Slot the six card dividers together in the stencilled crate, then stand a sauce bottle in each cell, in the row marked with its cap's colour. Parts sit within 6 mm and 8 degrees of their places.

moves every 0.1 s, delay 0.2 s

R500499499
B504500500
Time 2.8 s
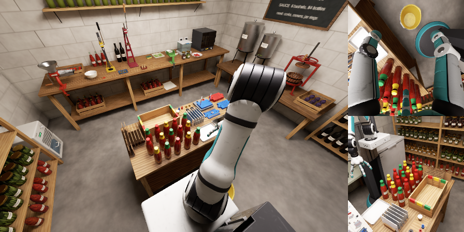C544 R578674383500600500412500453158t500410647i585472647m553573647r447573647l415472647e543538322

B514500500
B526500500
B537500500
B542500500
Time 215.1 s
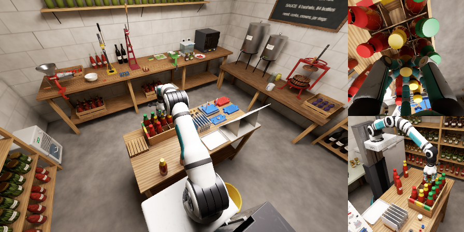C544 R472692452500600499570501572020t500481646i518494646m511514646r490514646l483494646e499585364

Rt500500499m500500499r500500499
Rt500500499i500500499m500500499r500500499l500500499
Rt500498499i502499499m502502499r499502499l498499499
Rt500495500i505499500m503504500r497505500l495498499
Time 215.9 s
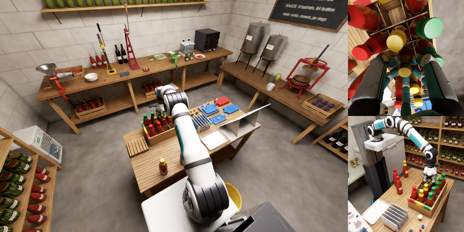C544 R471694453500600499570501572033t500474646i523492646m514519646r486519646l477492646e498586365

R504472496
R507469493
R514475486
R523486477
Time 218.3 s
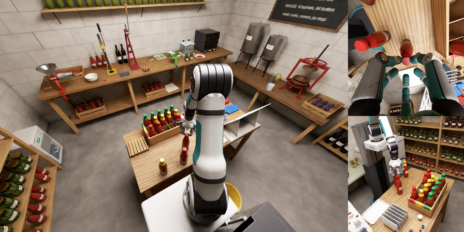C544 R521685402500600499570500572039t500473646i526491646m516522646r484522646l474491646e522543337

R500520500t500501500i499501500r501499500
R500512499t500504500i496502500m498497500r503496500l504501500
R501505498
R501501499t500504500i496501500r503496500
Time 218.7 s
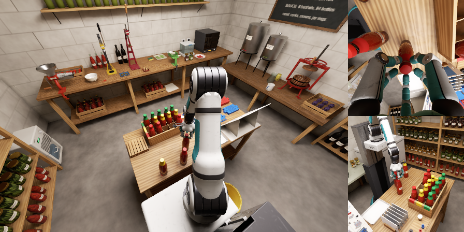C544 R521695402500600500570500571038t500473646i526492646m516522646r484522646l474491646e522548343

Rt500504500i495501500m498497500r503496500l504501500
Rt500504500i495501500m498497500r503496500l504501500
Rt500504500i495501500m498497500r503496500
Rt500499500i498501500m497497500r503496500l504502500
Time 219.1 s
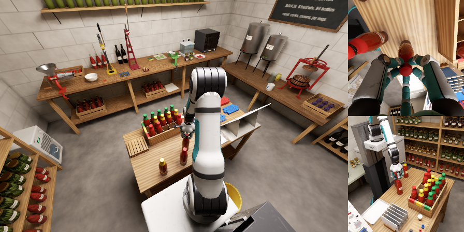C544 R521696402500600500570500571028t500478646i521493647m514519646r488517647l478493646e522549344

Ri500500499m497497501r500500499l504502501
Ri500500499m497497500r500500499l499500500
Rt500501500i497501499m500500499r502498499l501501499
Rt500511495i484506492m492489492r510486492l515505491
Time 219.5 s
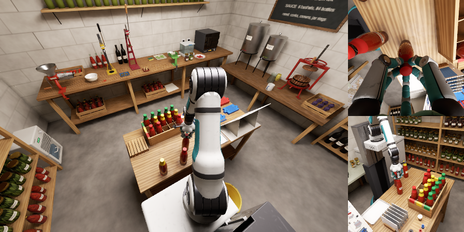C544 R521695402500600500570500571025t500477647i520493647m511516647r489516647l481493648e522549344

Rt500520489i473509483m485480483r517477482l527509482
Rl526509483
Rm486481485r515478483
R500499499l524508484
hold
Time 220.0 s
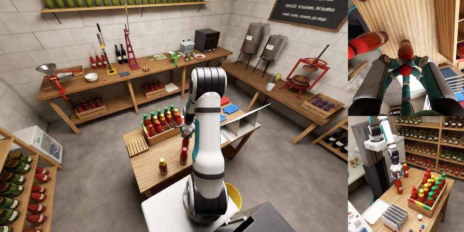C544 R521696402500600500570500571020t500480646i518494646m510514645r490514646l482494646e522549344

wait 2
R500489501
R498478503
R493465512t500519489i473509481m485480484r516477481l526508483
R487456520t500521487i470510478m484478481r518474478l528509480
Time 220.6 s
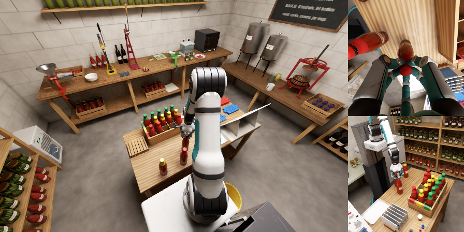C544 R521694402500600500570500571020t500480646i518494646m510514645r490514646l482494646e522547342

R483454527t500523486i467511475m482475479r520472475l531510477
R481457531t500524484i466511473m481474477r520471473l532511475
R480458532m481475477
R479458533l532511476
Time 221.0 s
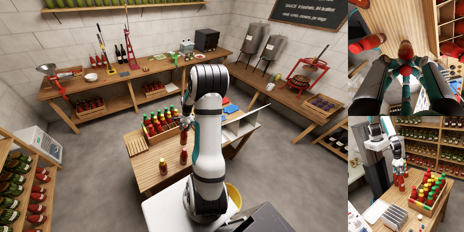C544 R516679410500600500570500571020t500480646i518494646m510514645r491514646l482494646e520544338

R479459533
R479460533
R478462535
R478466536
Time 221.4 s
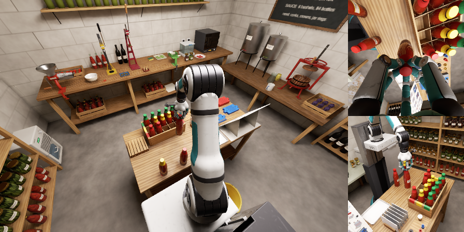C544 R507662424500600500570500571020t500480645i518494646m510514645r490514646l482494646e517545338

R479475533
R482485528
R488497519
R493506511t500524485m482475478r521471472l532510476
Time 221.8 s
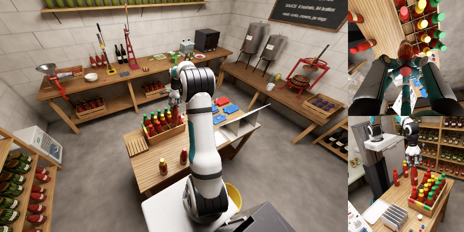C544 R498649439500600500570500571020t500480645i518494646m510514645r491514646l482494646e513551345

R497505504
R500500501
R501497499
hold
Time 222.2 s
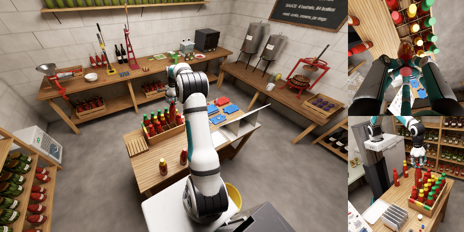C544 R494651445500600500570500571020t500480646i518494646m510514645r491514646l482494646e511556349

hold
hold
R501506500
R501516500500500499500
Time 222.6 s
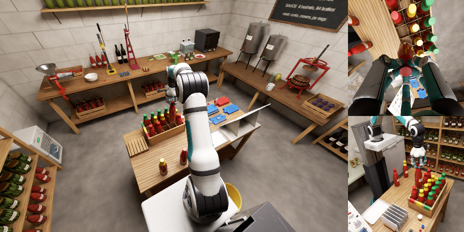C544 R494651445500600500570500571020t500480646i518494646m510514645r491514646l482494646e511556350

R501527500
R500532499
R501532499i466512473m481476479r520470472
R501531499
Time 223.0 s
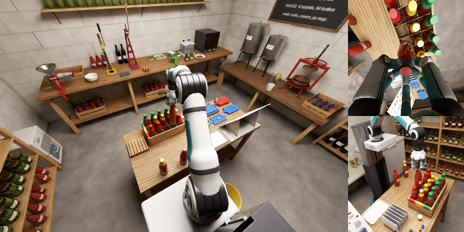C544 R494658446501600500570499571020t500480646i518494646m510514645r491514646l482494646e511559352

R501535499
R501540498
R501540498
R500534499m482476479r521470471l532510477
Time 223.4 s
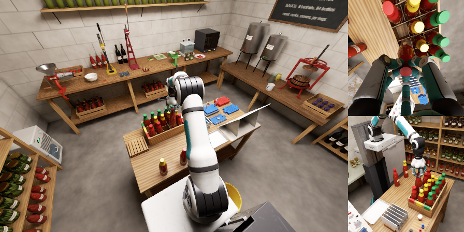C544 R494676446501600500570499571020t500480646i518494646m510514645r490514646l482494646e510567358

R500525499
R500519499t500519489i472509481m486481485r517476480l525508484
R501511499t500507497i490503495m495493496r506491495l509503496
R501505499t500499500i500500501m500501500r499500500l500500499
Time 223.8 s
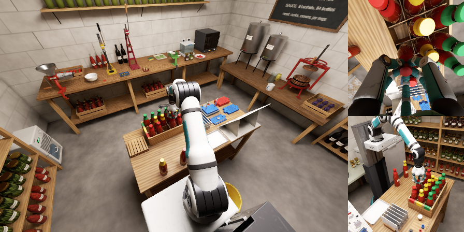C544 R494691446501600500570499571020t500480646i518494646m510514645r490514646l482494646e509573361

R501500499i501500500l500500499
Rt500500499m500501499r500500499l500500499
Rt500500499i500500499r500500499l500500499
R500500499t500498499i502500499m501502499r499502499l498499499
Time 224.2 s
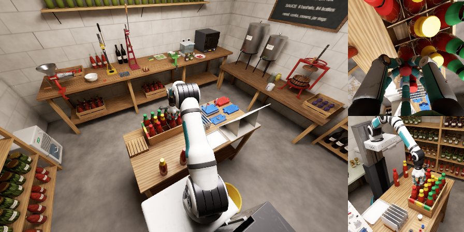C544 R494693446501600500570499571024t500478646i520493647m511516646r489515647l480493646e509574362

Rt500497500i503500499m502502500r499502500
R500498498r499503500l498500500
R500495498i503499500m502502501r498503500l497499501
R500488498t500498501i504498501m503504501r496505501l496499501
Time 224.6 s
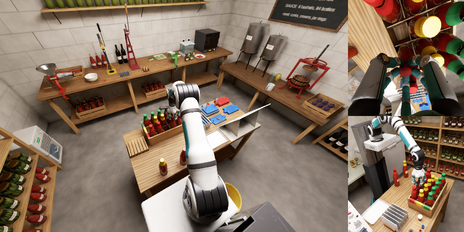C544 R494694446501600500570499571028t500475646i522493646m512517645r488516646l479493645e509574362

R500480498m503504501l496499501
R501474496
R502470493t500499500
R505476484r499501500
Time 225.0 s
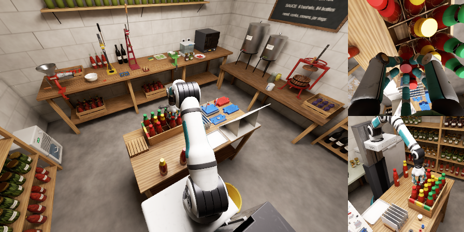C544 R494689446501600500570499571035t500474646i525492646m514520646r485520646l475492646e509571361

R508485473m501501500
R512494462
R514498454
R515500449
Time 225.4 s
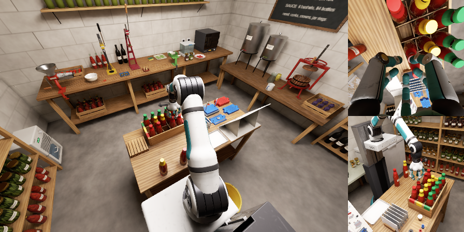C544 R495680439501600500570499571038t500473646i526492647m516522646r484522647l474492647e510562354

R515501449
R515501449
R515501449
R515501449
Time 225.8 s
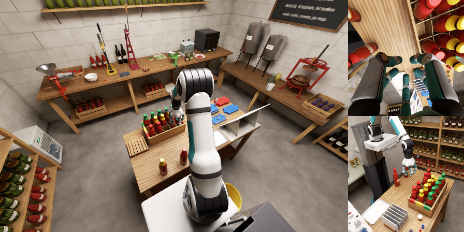C544 R502680417501600501570499571039t500473646i526492647m516522646r484522647l474492647e514547341

R515501449
R515501449499500501500
R515501449
R515503451
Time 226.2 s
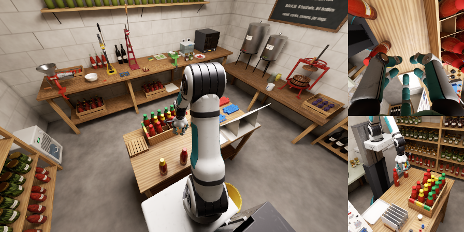C544 R508681395501600501570499571039t500473646i526492647m516522646r484522647l474492647e517539329

R514504455
R511506465
R507508476
R504507487
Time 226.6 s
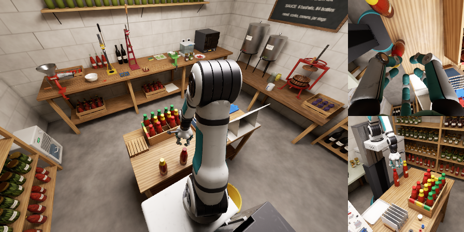C544 R514682376500600500570500571039t500473646i526492647m516522646r484522647l474492647e519534320

hold
hold
R501499500500499500500
hold
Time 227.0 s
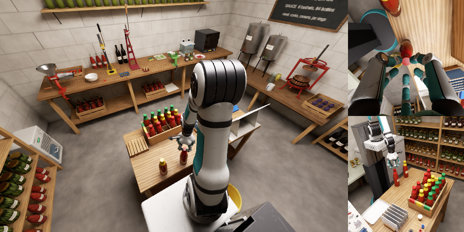C544 R515685371500600500570500571039t500473646i526492647m516522646r484522647l474492647e520534320

hold
R500511500
R500522500
R500525500
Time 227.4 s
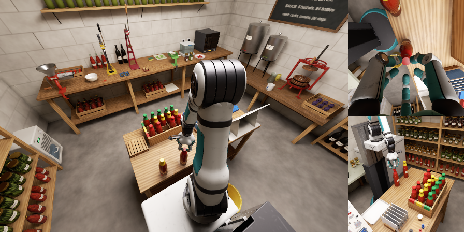C544 R515685371500600500570500572039t500473646i526492647m516522646r484522647l474492647e519535322

R501520500t500501500i498501500m499499500r501498500l502500500
R501512500t500505500i495502500m498497500r503496500l505501500
R501505499r503496500
R501501499t500505500i495502500m497497500r503496500l505502500
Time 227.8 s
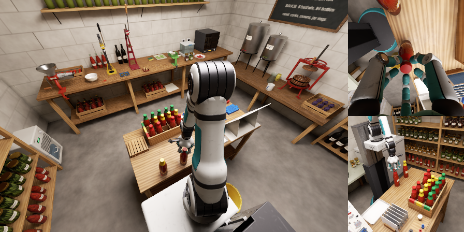C544 R515695371500600499570500572038t500473646i525492647m516522646r484522647l475492647e519539330

Rt500505500i495501500m497496500r503495500l505502500
Rt500505500i495501500r503496500l505502500
Rt500499500i499500500m498496500r504495500l500501500
Rm497496500r501499499l500500499
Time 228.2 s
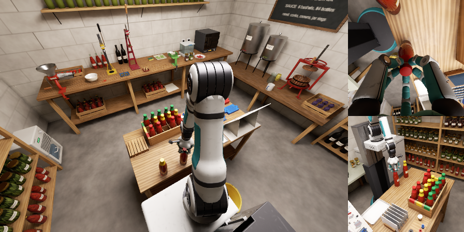C544 R515696371500600500570500572028t500478647i520494647m513519646r487517647l480493647e519539331

Rt500507497i491503496m496495497r505493496l509503496
Rt500518491i477508487m489485489r513483487l523507487
Rt500527485i467511476m482476479r519474477l533510477
R500498500t500527482i464511472m481473475r521471473l535510473
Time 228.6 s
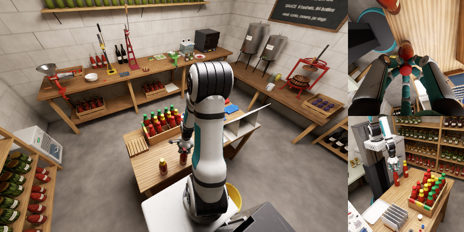C544 R515695371500600500570500572025t500478647i520493647m512516647r488515647l480493647e519539331

R500489501i465510473m481473476l535508474
R498478504t500526483i465509473
R493470513r519471474
R487466524m482473476
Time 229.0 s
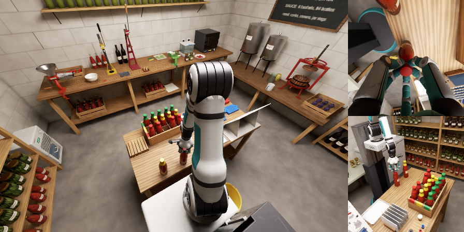C544 R515693371500600500570500572021t500481646i519495647m510515646r490515646l482496646e519538327

R482466535
R478468541
R477470542
R477470542l535506474
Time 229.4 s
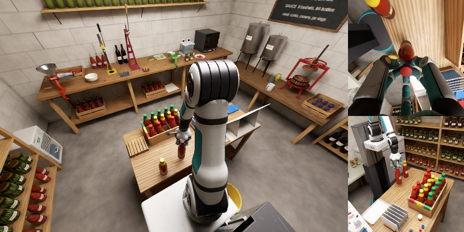C544 R510682381500600500570500572021t500481646i519495647m510515646r490515646l482495646e517536323

R478469542
R478469542
R478469542
R478469542
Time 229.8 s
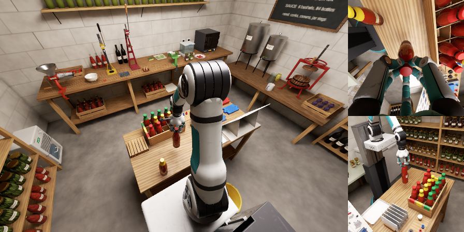C544 R499668401500600500570500572021t500481646i519495647m510515645r490515646l482495646e514538328

R478469542i464508473m483473477r519471475
R478469542
R478470541
R479472538
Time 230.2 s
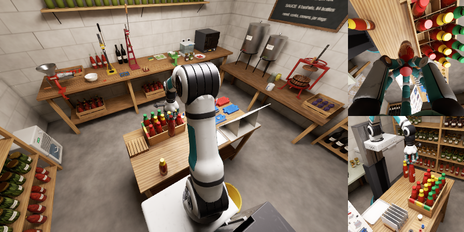C544 R490658417500600499570500572021t500481646i519495647m510515645r490515646l482495646e511542333

R483480531
R488489523
R493501514
R497509507
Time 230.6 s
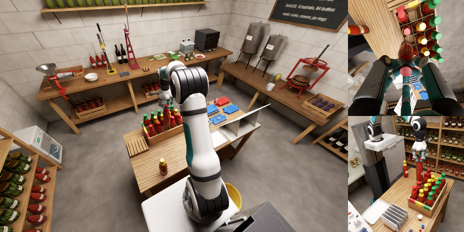C544 R481648433500600499570500572021t500480646i519495647m510515645r490515646l482495646e507549341

R500508501
Ri464507472r518472476l535506474
R501497499
R501497499
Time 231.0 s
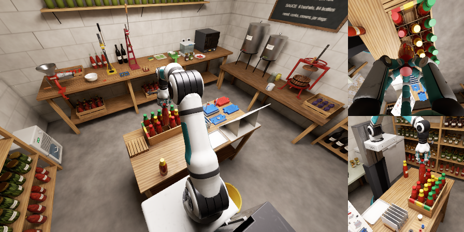C544 R479651437500600499570500572021t500480646i519495647m510515645r490515646l482495646e506553345

R501499499
R502507500
R502517501499500501500
R502527500
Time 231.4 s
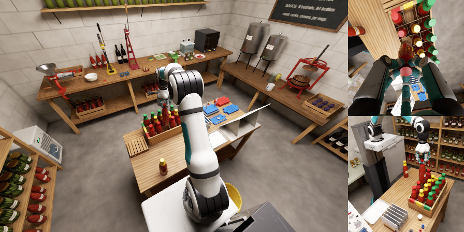C544 R479651438500600500570500572021t500480646i519495647m510515645r490515646l482495646e506553345

R501532500
R501532499
R501531498i463507472m484474478r518472477l535505474
R501535498
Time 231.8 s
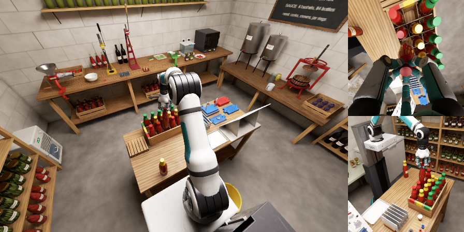C544 R479662438499600499570501572021t500480646i519495647m510515645r490515646l482495646e505557349

R501540499
R501539499
R501534499
R501526499
